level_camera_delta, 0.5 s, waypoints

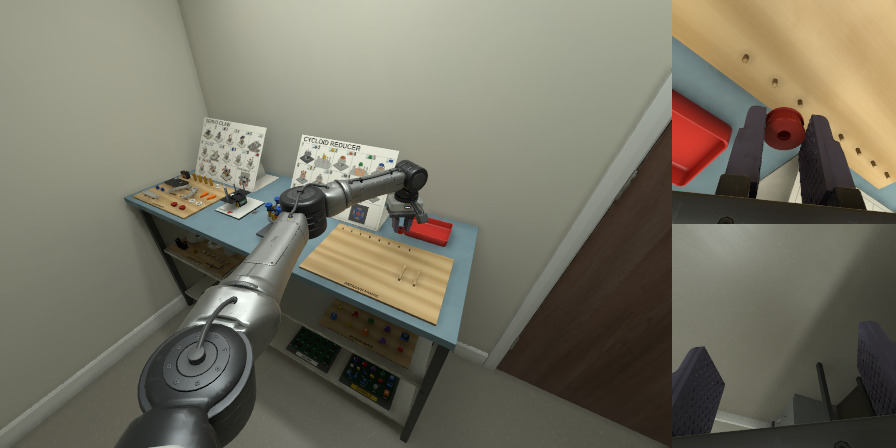R 261 289 -490, 0 100 0, 10 0 -99, 94. L 207 477 671, 0 100 0, -100 0 -6, 26. Base. Head 84 35. Camera 580, 0 57 82, 100 0 0

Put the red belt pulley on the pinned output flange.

R500500500500500500500 L360478537499457500490 B500500500
